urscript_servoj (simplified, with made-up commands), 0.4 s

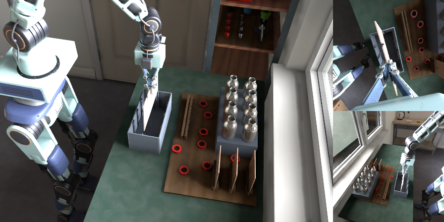R joints 13 24 24 120 -18 40 -67, 434 44 233, 0 -4 -100, 100 1 0, 2. Torso joints 452. Base. Camera 669 -811 1101, -13 65 -75, 98 21 1
servoj([0.2225, 0.4108, 0.4171, 2.0996, -0.3198, 0.6935, -1.1704])
rq_move(251)
set_torso([0.452])
set_base([0.000, 0.000, 0.0000])

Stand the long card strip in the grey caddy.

servoj([0.2089, 0.4315, 0.4064, 2.1034, -0.3359, 0.6708, -1.1527])
rq_move(255)
set_base([0.000, 0.000, -0.0001])
